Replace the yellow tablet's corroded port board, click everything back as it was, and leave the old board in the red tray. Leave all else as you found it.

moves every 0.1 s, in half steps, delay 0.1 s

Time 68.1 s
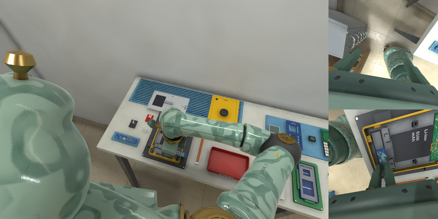C554 R507679327500600500531500595010e573619299 L389660347500600499599500486110e330597306

R607496478
R609498479
R607500478
R607504478
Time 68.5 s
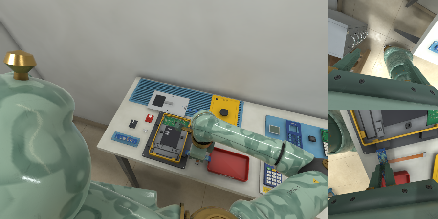C554 R530678323500600500531500595010e587614280 L389660347500600499599500486110e330597306

R605506480
R591510483
R570512486500500500500
R539508493
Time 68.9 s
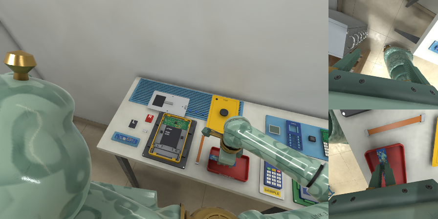C554 R552679318500600500531500595010e594608262 L389660347500600499599500486110e330597306

hold
hold
hold
R500500498
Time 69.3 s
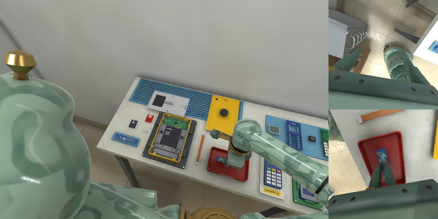C554 R557680317500600500531500595010e594607259 L389660347500600499599500486110e330597306

R500504498
R500520498
R498536500
R500534500
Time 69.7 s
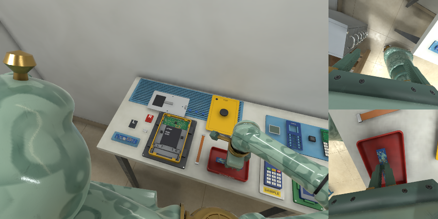C554 R557683317500600500531500595010e594607259 L389660347500600499599500486110e330597306

R500522500
R500510500
hold
hold
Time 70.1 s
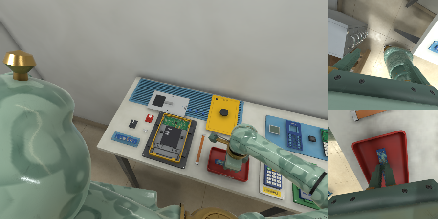C554 R557687317500600500531500595010e594609260 L389660347500600499599500486110e330597306

hold
R500500500
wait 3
R500500500500500500510
hold
hold
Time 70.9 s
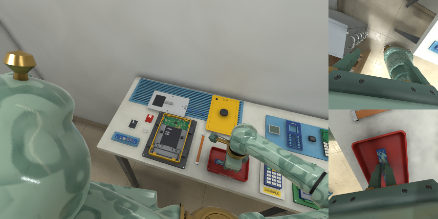C554 R557687318500600500531500595020e594609260 L389660347500600499599500486110e330597306

hold
R500490498
R500466498
R488454503500500500503
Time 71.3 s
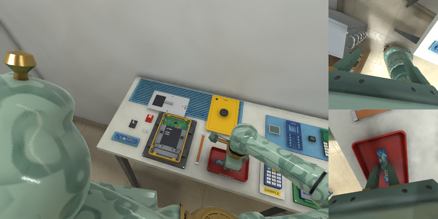C554 R557687317500600500531500595020e594609260 L389660347500600499599500486110e330597306

R463466510
R436484517
R415490524
R400492526
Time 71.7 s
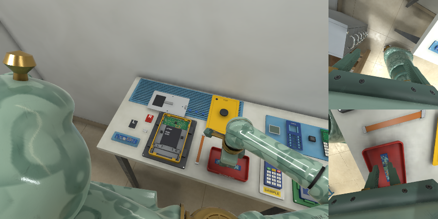C554 R549680319500600500531500595023e593609264 L389660347500600499599500486110e330597306

R396494528
R396496528
R396496528
R398498528
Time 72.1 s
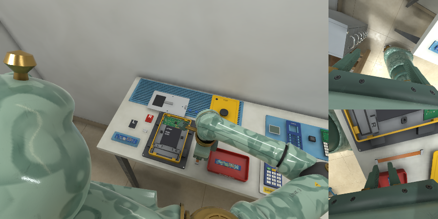C554 R528679325500600500531500595023e585616283 L389660347500600499599500486110e330597306

R398498528
R396500526
R396498528
R396500528
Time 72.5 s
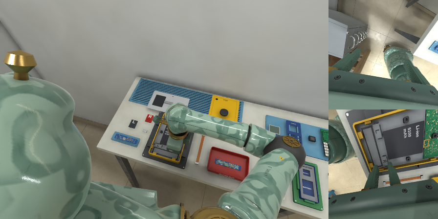C554 R505679332500600499532500595023e571620302 L389660347500600499599500486110e330597306

R396500530502500500500
R396502528
R398502526
R396504528
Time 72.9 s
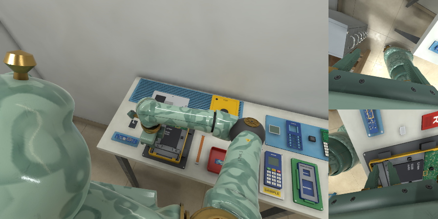C554 R483679338501600500532500595023e551621316 L389660347500600499599500486110e330597306

R396506528
R402508527
R419512523
R444514515
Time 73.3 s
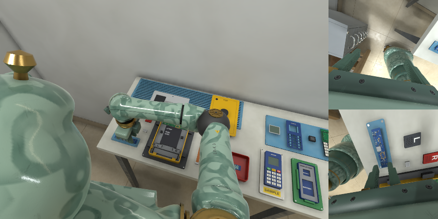C554 R461680344501600499532500595023e529621323 L389660347500600499599500486110e330597306

R473510507
hold
hold
R502498500
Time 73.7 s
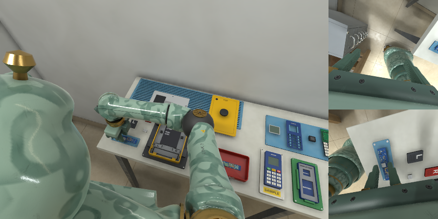C554 R453682346500600500531500595023e521623323 L389660347500600499599500486110e330597306

hold
R500500500
R502506500
R502514498
R500516498
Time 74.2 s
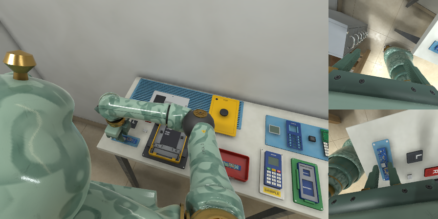C554 R453683346500600500531500595023e522623323 L389660347500600499599500486110e330597306

R500512498
R500506498
hold
hold
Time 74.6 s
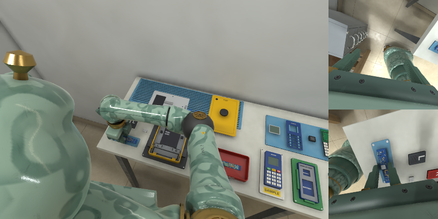C554 R454685346500600500532500595023e522625322 L389660347500600499599500486110e330597306

R500498500500500500486
hold
hold
R500500500500500500497
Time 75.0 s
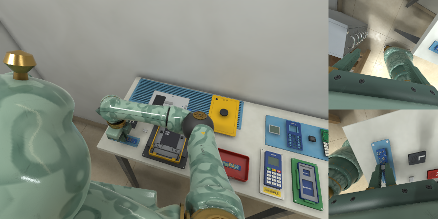C554 R454685346500600500532500595010e522625322 L389660347500600499599500486110e330597306

hold
R500498498
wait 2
R500498500
R500496500
R500492500
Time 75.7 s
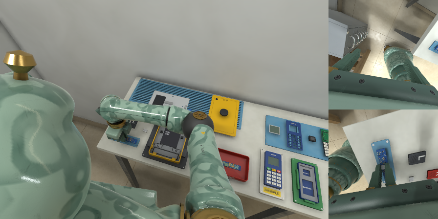C554 R454685346500600500532500595010e522625322 L389660347500600499599500486110e330597306

R504490496e504502498
R523484489
R547480481
R570480474
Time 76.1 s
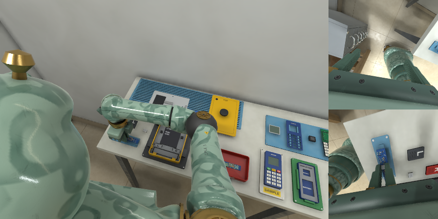C554 R457682344500600500532500595010e524624322 L389660347500600499599500486110e330597306

R585486466
R593490461
R595494461
R593500463
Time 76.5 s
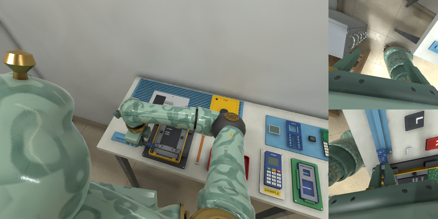C554 R475680337499600501532500595010e542622319 L389660347500600499599500486110e330597306

R591504464e584504454
R580510467
R562514473
R532510486
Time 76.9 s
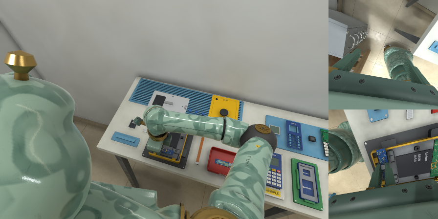C554 R493681330499600500532500595010e560622310 L389660347500600499599500486110e330597306

R511504495
hold
hold
hold
R500506498
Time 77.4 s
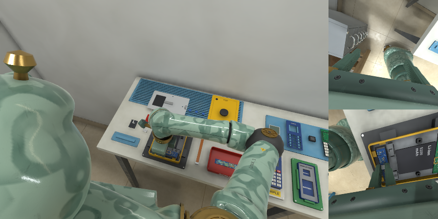C554 R496682329500600500532500595010e564622307 L389660347500600499599500486110e330597306

R500512498
R500510498
R498506498
R498506498
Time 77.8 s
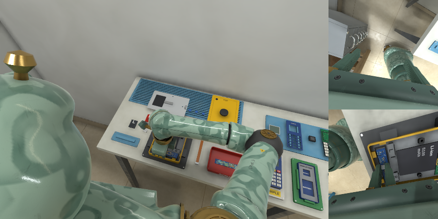C554 R496684329500600500532500595010e564624306 L389660347500600499599500486110e330597306

R500506500
R500506500
R500504500500498500504
hold
